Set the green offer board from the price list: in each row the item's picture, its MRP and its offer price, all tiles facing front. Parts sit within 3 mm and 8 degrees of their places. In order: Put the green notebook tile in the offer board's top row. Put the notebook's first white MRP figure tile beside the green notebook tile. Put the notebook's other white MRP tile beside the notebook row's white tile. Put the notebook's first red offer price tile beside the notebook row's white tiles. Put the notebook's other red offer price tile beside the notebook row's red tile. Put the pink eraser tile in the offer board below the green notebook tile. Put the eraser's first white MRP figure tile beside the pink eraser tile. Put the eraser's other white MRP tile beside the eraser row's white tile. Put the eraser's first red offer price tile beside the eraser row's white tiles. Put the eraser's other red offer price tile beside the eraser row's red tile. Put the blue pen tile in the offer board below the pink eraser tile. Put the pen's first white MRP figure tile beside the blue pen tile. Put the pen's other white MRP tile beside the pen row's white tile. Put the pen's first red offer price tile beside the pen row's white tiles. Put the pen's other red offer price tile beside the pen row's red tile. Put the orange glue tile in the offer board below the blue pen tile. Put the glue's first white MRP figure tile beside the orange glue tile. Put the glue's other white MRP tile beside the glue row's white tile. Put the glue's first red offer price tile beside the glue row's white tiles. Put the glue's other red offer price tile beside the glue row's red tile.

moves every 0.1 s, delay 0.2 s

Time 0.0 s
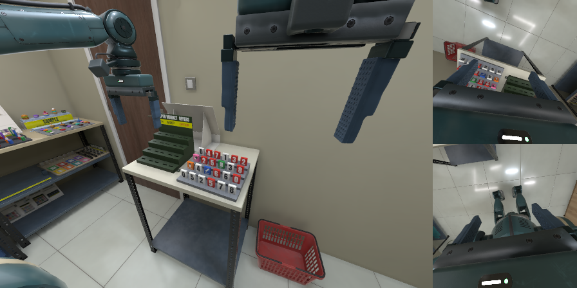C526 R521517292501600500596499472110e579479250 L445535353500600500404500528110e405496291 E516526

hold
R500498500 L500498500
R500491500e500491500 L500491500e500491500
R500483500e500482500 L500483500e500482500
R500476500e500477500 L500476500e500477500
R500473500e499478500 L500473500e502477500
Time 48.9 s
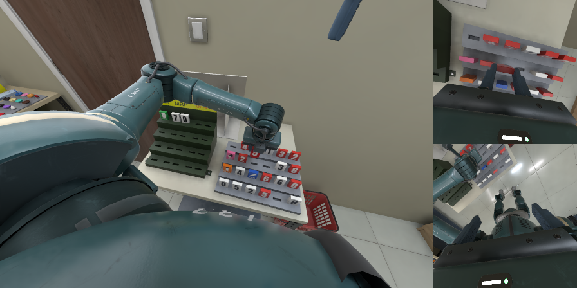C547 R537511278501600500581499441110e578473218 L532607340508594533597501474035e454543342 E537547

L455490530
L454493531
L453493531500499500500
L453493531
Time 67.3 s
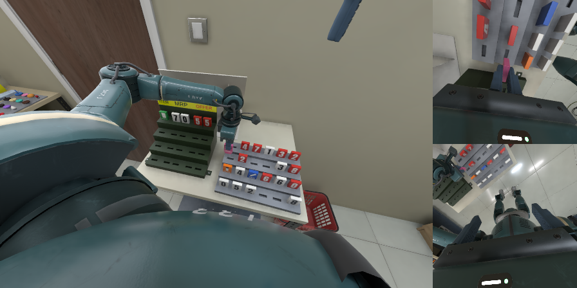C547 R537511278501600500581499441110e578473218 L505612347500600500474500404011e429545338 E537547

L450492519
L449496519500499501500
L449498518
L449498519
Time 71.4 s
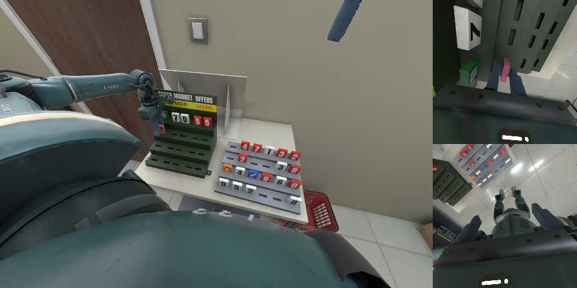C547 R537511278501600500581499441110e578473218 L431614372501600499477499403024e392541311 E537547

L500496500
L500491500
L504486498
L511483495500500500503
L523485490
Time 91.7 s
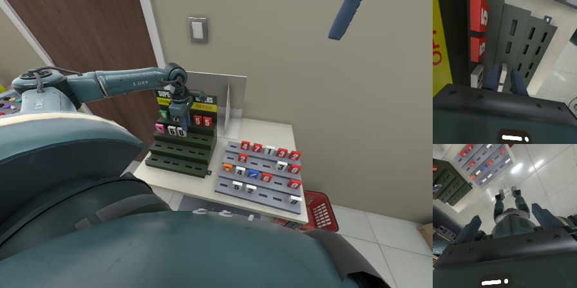C547 R537511278501600500581499441110e578473218 L468606365501600499476499403027e405545324 E537547

L551503491
L551504491
L551503491500501500500e541504519
L551503491
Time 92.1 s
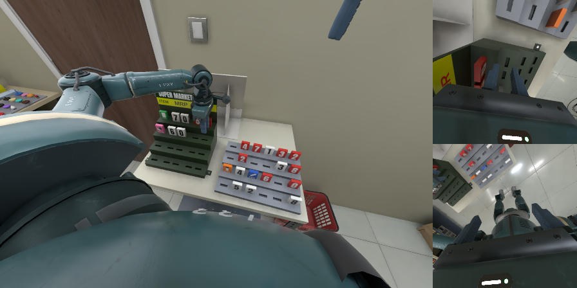C547 R537511278501600500581499441110e578473218 L489607362500600499475499403027e420549334 E537547

L551503491
L550504491500501499500
L548504491
L544505492
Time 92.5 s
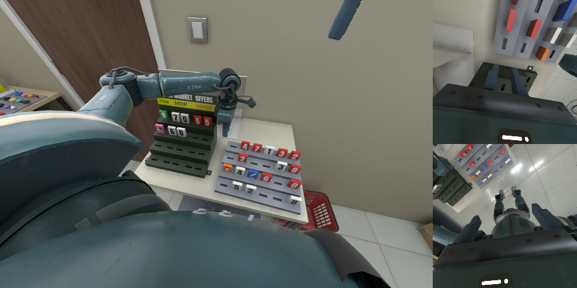C547 R537511278501600500581499441110e578473218 L511608358500600499474499403027e438550340 E537547

L535507494
L525508496
L513509498
L505507499
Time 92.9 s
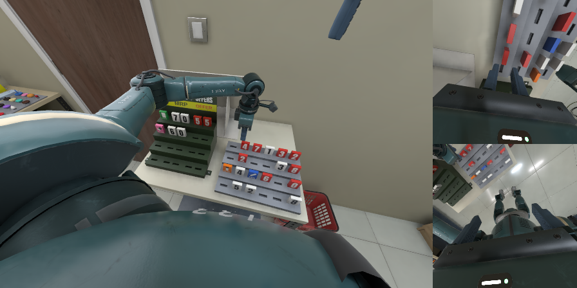C547 R537511278501600500581499441110e578473218 L526611356500600499474499403027e453553341 E537547

L501504499
L501501500500501500500
L500500500
hold
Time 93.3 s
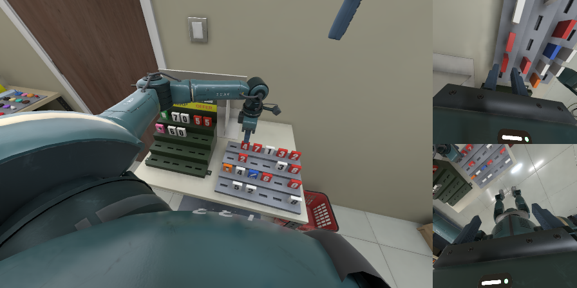C547 R537511278501600500581499441110e578473218 L528613355500600499473500404027e454554341 E537547

hold
L500500500
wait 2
L500508500
L501516500
L501520500
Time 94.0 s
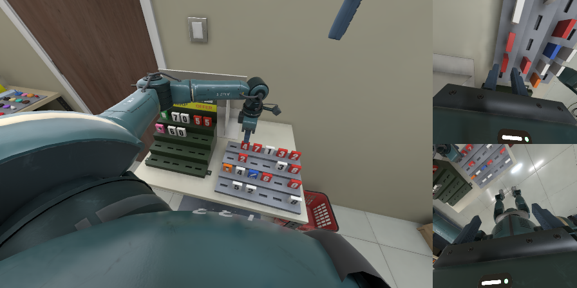C547 R537511278501600500581499441110e578473218 L528613356500600499473500404027e454554341 E537547

L500518501
L499513500
L500508500
hold
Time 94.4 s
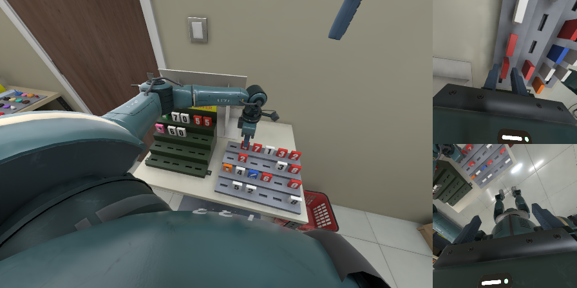C547 R537511278501600500581499441110e578473218 L528621356500600499473499404027e455557341 E537547

L500501500
hold
L500500500501499500473
hold
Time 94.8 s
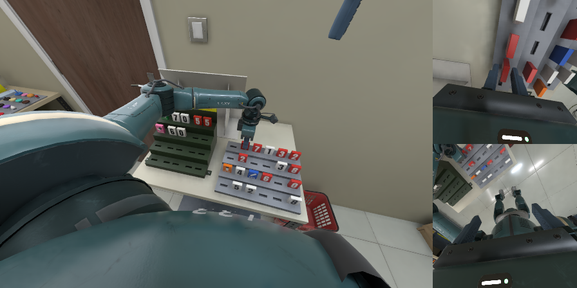C547 R537511278501600500581499441110e578473218 L528622356500600499473499404027e455558341 E537547

L500500500500500500500
hold
hold
hold
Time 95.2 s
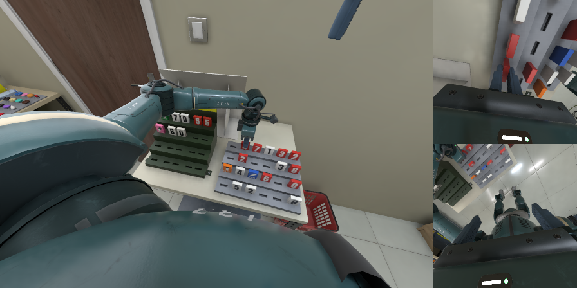C547 R537511278501600500581499441110e578473218 L528622356500600500473500404011e455558341 E537547

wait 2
L500495500
L499489500
L494484501
L487483502
L475484504
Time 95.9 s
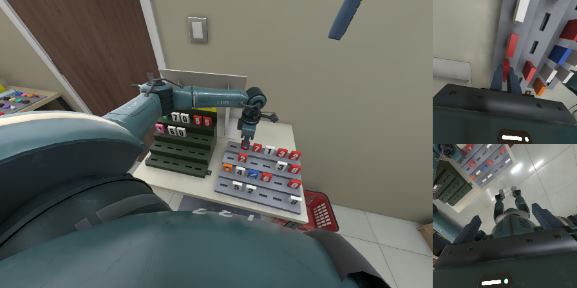C547 R537511278501600500581499441110e578473218 L528619356500600500473500404011e453556341 E537547

L464486506
L455487507500499500500
L452488507
L451489507500499501500
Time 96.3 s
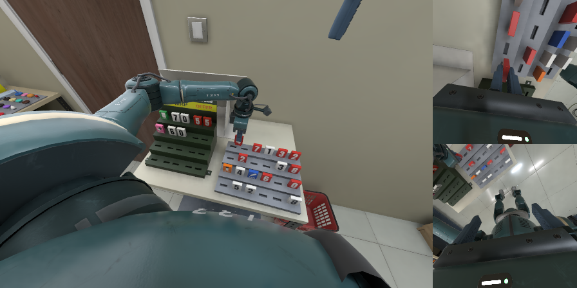C547 R537511278501600500581499441110e578473218 L516613357501600500474500404011e440553340 E537547

L451489508500499501500
L451489508
L451489507500499500500
L454492507
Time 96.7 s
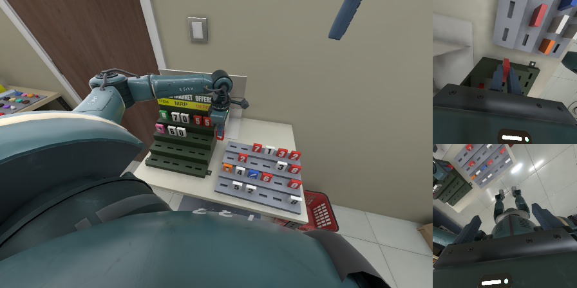C547 R537511278501600500581499441110e578473218 L495608360500600500475500403011e421549334 E537547

L460496506500499501500
L469502505
L478508504
L488510502
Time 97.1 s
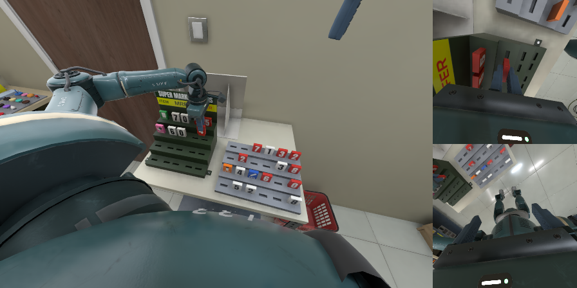C547 R537511278501600500581499441110e578473218 L476605363500600500477500403011e409546327 E537547

L496509501500499500500
L500506500
hold
L500500500
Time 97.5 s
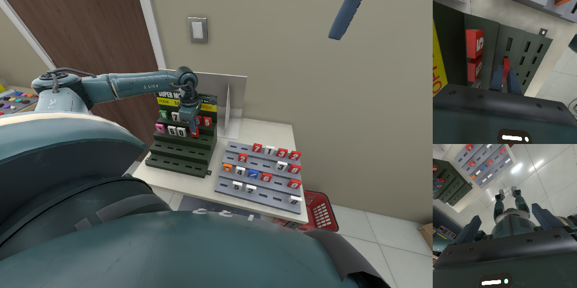C547 R537511278501600500581499441110e578473218 L472609363500600500477500403011e407546326 E537547

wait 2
L500501500
L500502500499500499500
L500504500
L500505500
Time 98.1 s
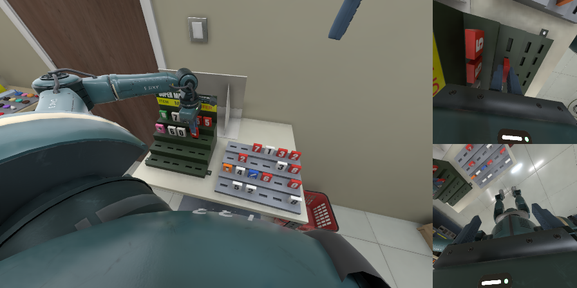C547 R537511278501600500581499441110e578473218 L472609363501600500477500403011e407546326 E537547

L500505500
L500505500
L500506500
L500506500
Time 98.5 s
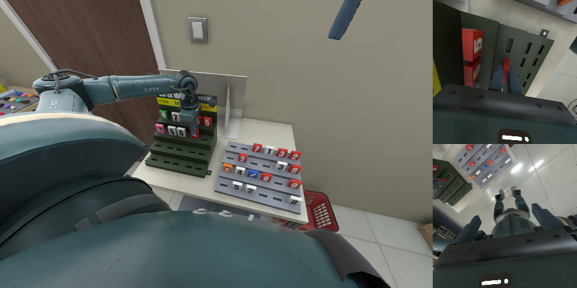C547 R537511278501600500581499441110e578473218 L472611363501600499477499403011e407547326 E537547

L500505500
hold
hold
hold
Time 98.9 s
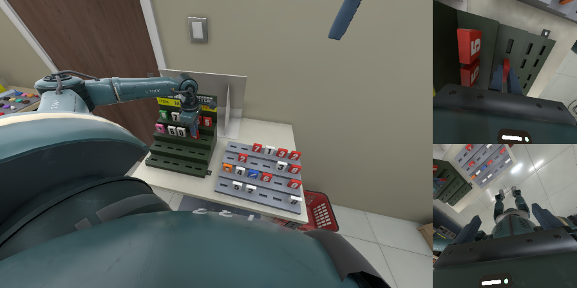C547 R537511278501600500581499441110e578473218 L472613363501600499477499403011e407547326 E537547

L500501500500500500513
hold
hold
hold
L500497500
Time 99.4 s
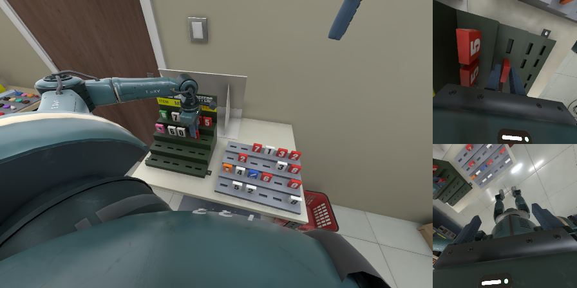C547 R537511278501600500581499441110e578473218 L472614363501600499477499403024e407547326 E537547

L500492500
L502486499
L507483497
L518484494500501500503e509497507
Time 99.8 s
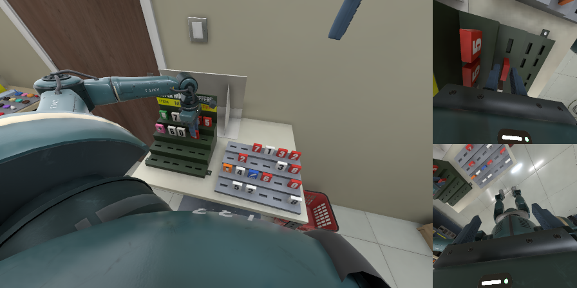C547 R537511278501600500581499441110e578473218 L472610363501600499477500403024e407547326 E537547

L530489489e519499513
L541495485e527502517
L546501483e531504518
L549503482
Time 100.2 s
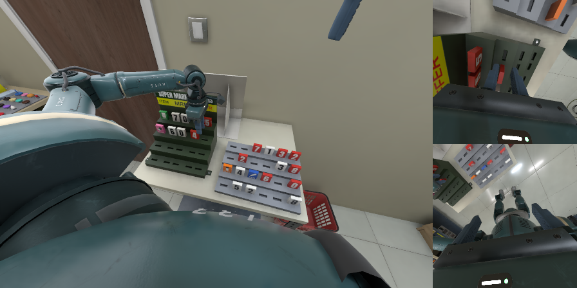C547 R537511278501600500581499441110e578473218 L484606359501600499477500403027e414547331 E537547

L550504482
L550504482500501500500
L549504482
L550504481
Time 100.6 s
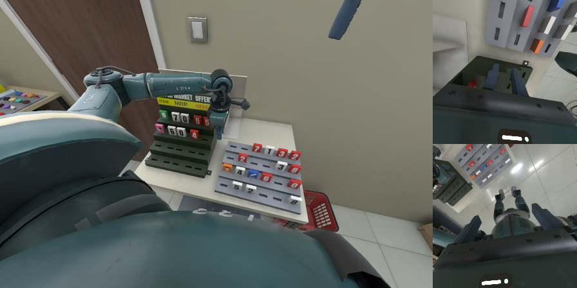C547 R537511278501600500581499441110e578473218 L505607352500600500476500403027e431549338 E537547

L550504481500501499500
L550504481
L549504482
L549504482
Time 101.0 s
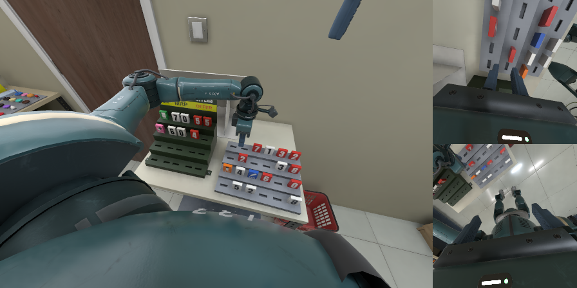C547 R537511278501600500581499441110e578473218 L526609344500600500475500403027e451552341 E537547

L550504482500501500500
L550503482
L549503481
L548504482
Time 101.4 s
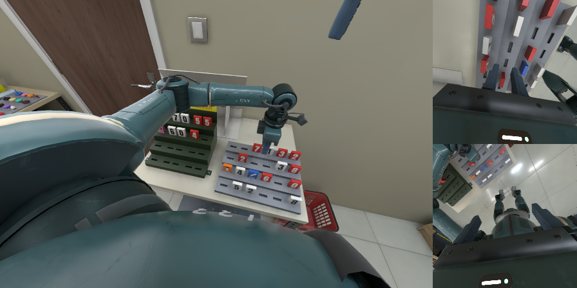C547 R537511278501600500581499441110e578473218 L548610337500600500474500403027e473554339 E537547

L547505483
L542506484500501500500
L534508487
L524509491
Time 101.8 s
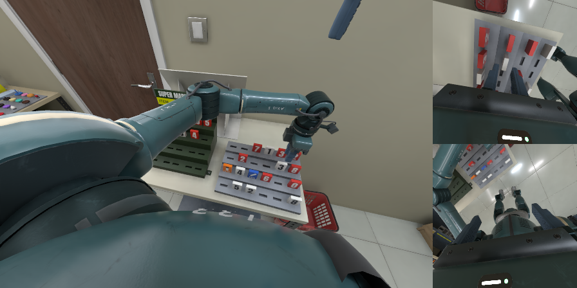C547 R537511278501600500581499441110e578473218 L567612330499600500474500404027e492555331 E537547

L512510496500500499500
L504508499
L501504500
hold
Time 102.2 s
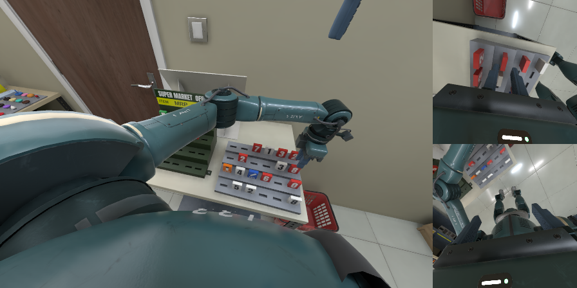C547 R537511278501600500581499441110e578473218 L574616328500600500473500404027e499556327 E537547

hold
hold
hold
L500507501
L501515501
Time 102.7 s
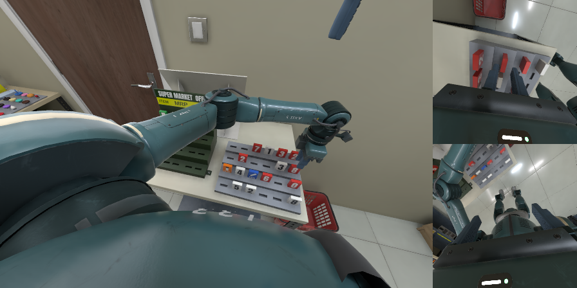C547 R537511278501600500581499441110e578473218 L574616327500600500473500404027e499556326 E537547

L501519500
L501518500
L500513500
L499508500
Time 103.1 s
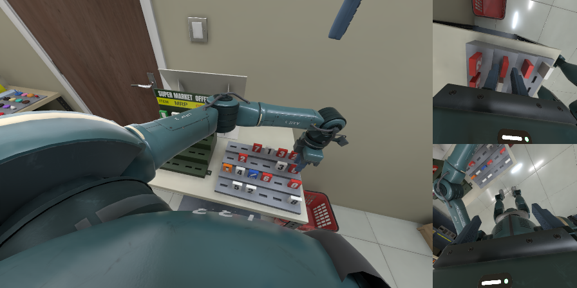C547 R537511278501600500581499441110e578473218 L575623328500600500473500404027e500559325 E537547

L500504500
hold
hold
L500499500500500499473
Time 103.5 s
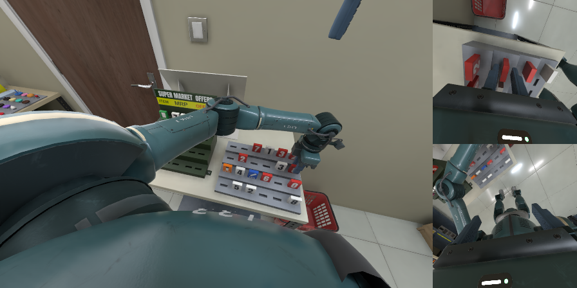C547 R537511278501600500581499441110e578473218 L574626328500600500473500404027e500560325 E537547

hold
hold
hold
hold
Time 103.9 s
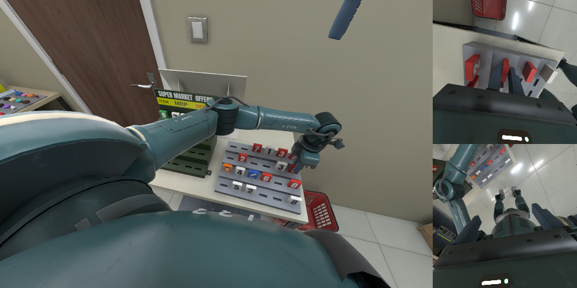C547 R537511278501600500581499441110e578473218 L574625328501600500473500404012e499560325 E537547

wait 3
L500495500
L499487500
L498475501
L496466501
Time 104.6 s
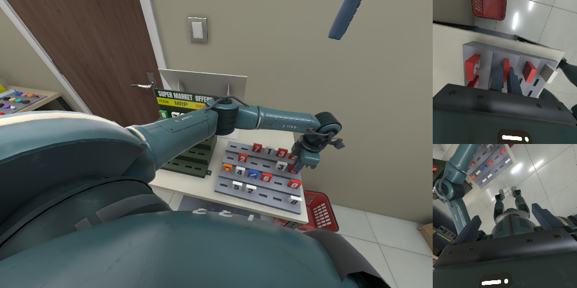C547 R537511278501600500581499441110e578473218 L574624328501600500473500404011e499559326 E537547

L491465504
L484471506500499501500
L474482510
L466492514
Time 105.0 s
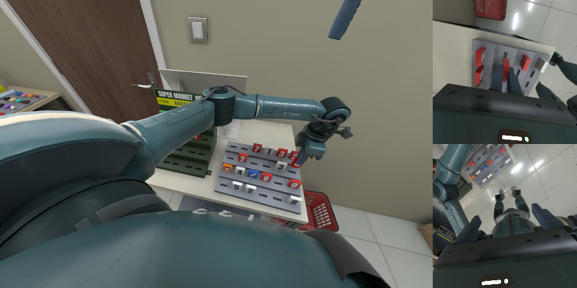C547 R537511278501600500581499441110e578473218 L572611329501600500473501404011e495553330 E537547

L457497517
L452498518
L450499519500499500500
L450499519
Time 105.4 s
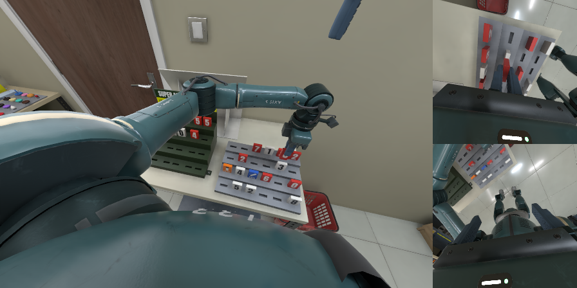C547 R537511278501600500581499441110e578473218 L556607335501600500474500403011e477552338 E537547

L450499519
L450498519
L450499519500499501500
L450499519
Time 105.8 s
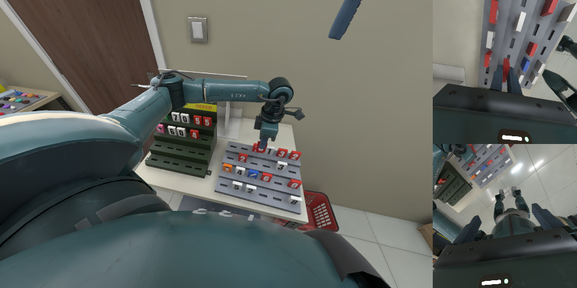C547 R537511278501600500581499441110e578473218 L534606342501600500475500403011e456552342 E537547

L450499519
L450498519
L450498519500499501500
L451498519
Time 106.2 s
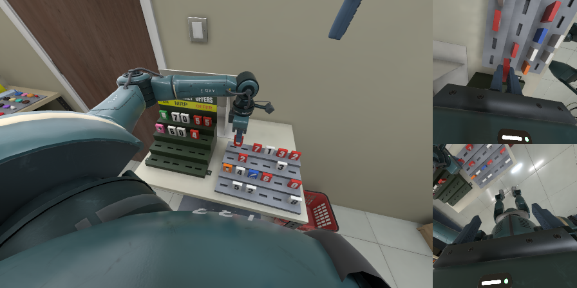C547 R537511278501600500581499441110e578473218 L513606350501600500476500403011e435550339 E537547

L453499518
L457500516
L465503513
L474506510
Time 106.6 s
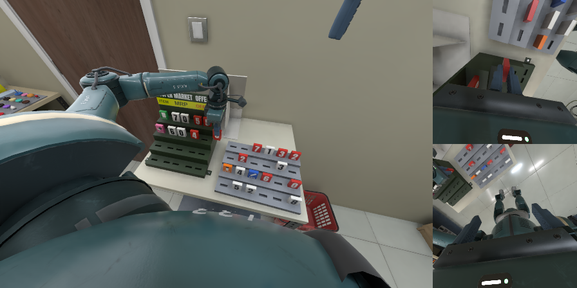C547 R537511278501600500581499441110e578473218 L492605357500600500477500403011e419548333 E537547

L485508506
L494509503
hold
L500502500
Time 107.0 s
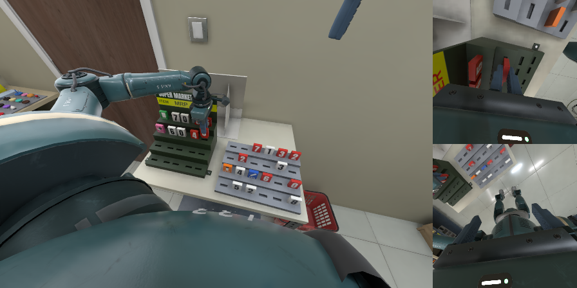C547 R537511278501600500581499441110e578473218 L483608361500600500477500403011e414548330 E537547

hold
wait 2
L500501500
L500503500
L500504500
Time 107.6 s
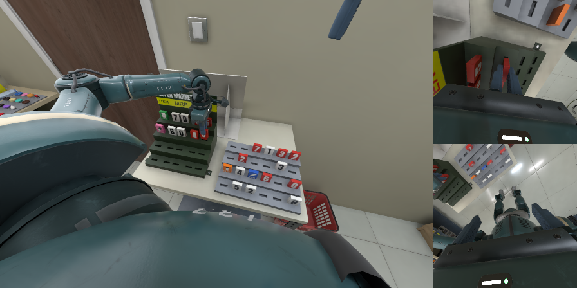C547 R537511278501600500581499441110e578473218 L482609361500600500477500403011e414548330 E537547

L500505500
L500506500e499497500
L500506500
L500507500500499500500
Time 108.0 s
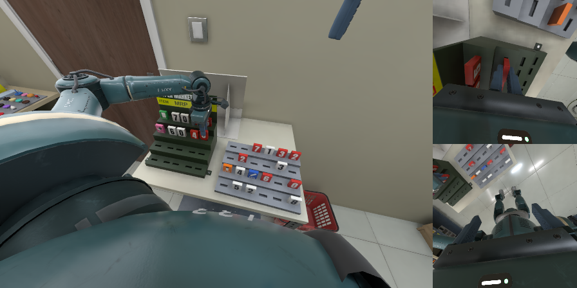C547 R537511278501600500581499441110e578473218 L483611361500600500477500403011e414548331 E537547

L500507500
L500505500
hold
hold
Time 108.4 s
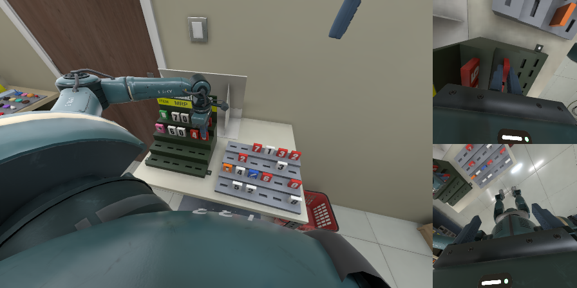C547 R537511278501600500581499441110e578473218 L483613361501600500477500403011e414548331 E537547

hold
L500500500
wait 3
L500500501500500500513
hold
L500500500
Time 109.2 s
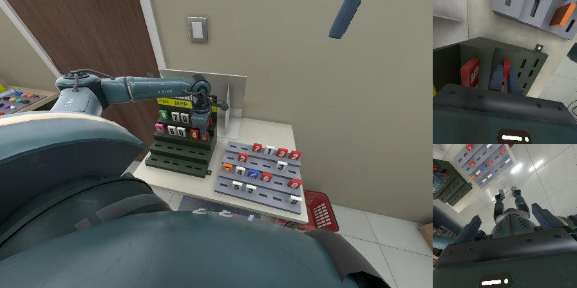C547 R537511278501600500581499441110e578473218 L483613361500600500477500403011e414548331 E537547

hold
L500499500
L500495500
L501489499
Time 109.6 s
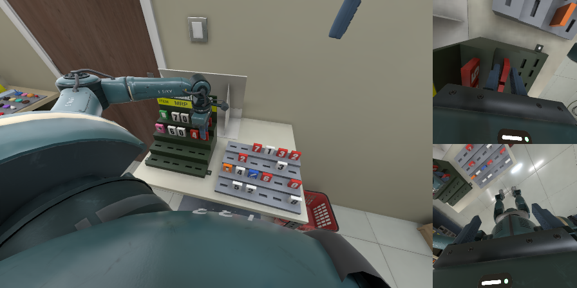C547 R537511278501600500581499441110e578473218 L483613361500600500477500403024e414548331 E537547

L504483496
L510483492500501500503
L521490484
L530500477
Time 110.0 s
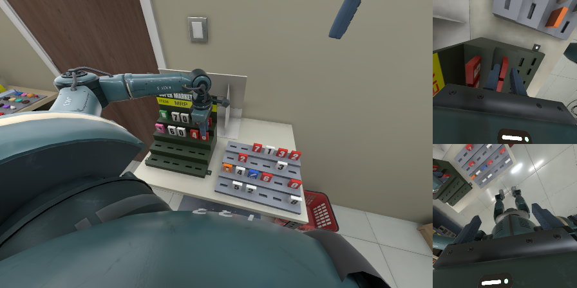C547 R537511278501600500581499441110e578473218 L485607359501600500477500403027e415547331 E537547

L537506472
L541510469500501500500
L543510467
L543510466500501500500e539506512
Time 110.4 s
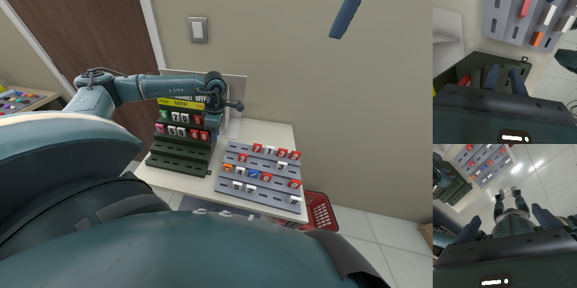C547 R537511278501600500581499441110e578473218 L500608348500600500476500403027e425550336 E537547

L542510467500501500500e541506510
L542509468
L541509468499501499500
L538510470
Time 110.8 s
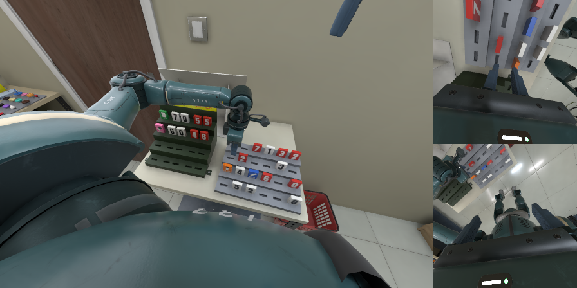C547 R537510278501600500581499441110e578473218 L518612335500600500475500403027e443553341 E537547

L531511476500501500500
L522512483
L512512491
L505510496
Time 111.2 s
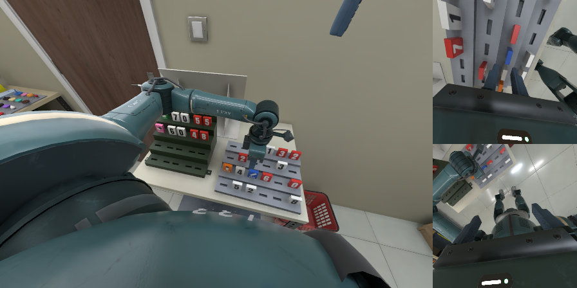C547 R537510278501600500581499441110e577473218 L531617324500600500473500404027e458557341 E537547

hold
hold
hold
hold
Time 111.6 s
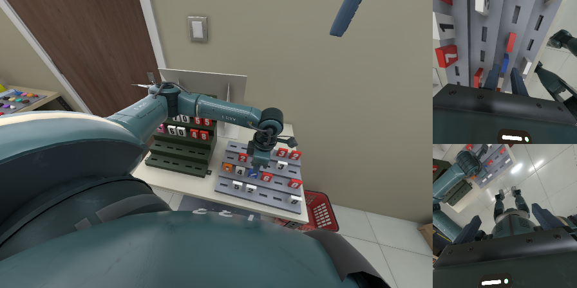C547 R537510278501600500581499441110e578473218 L533619323500600500473500404027e460558340 E537547

hold
L500508500
L500516500
L500520500
L500518500
L500513500
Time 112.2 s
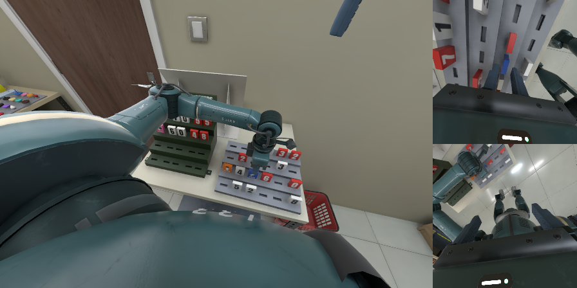C547 R537510278501600500581499441110e578473218 L533624323500600500473500404027e460561340 E537547

L500508500
hold
L500501499
L500500499500500500473
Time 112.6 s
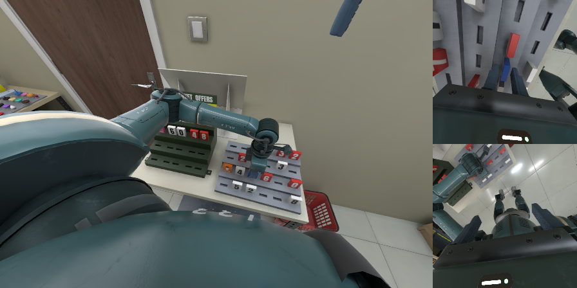C547 R537510278501600500581499441110e578473218 L533629323500600500473500404027e460563339 E537547

hold
L500500500
hold
hold
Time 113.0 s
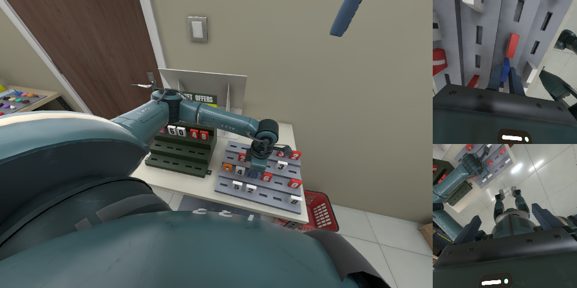C547 R537510278501600500581499441110e578473218 L533629323500600500473500404012e460563339 E537547

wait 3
L500494500
L500487500
L498475501
L496466502
